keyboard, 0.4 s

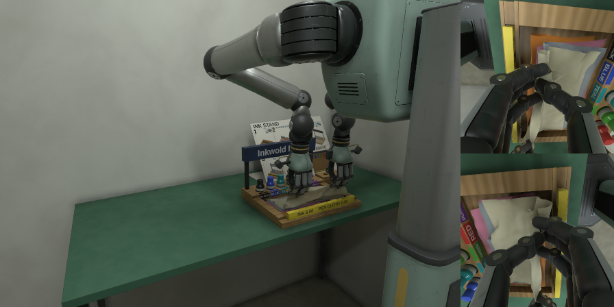R 374 395 1002, -3 100 6, 42 6 -90, 0, tips 0 1 141, 23 3 144, 0 15 148, -23 4 144. L 213 395 933, -3 100 6, -41 -7 91, 0, tips 0 7 145, 23 5 144, 0 -10 149, -23 1 144. Base. Camera 490, -1 26 97, 100 3 0

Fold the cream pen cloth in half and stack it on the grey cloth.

R> a7 f7 w12 i2 j1 L> a6 f8 w13 i3 j1
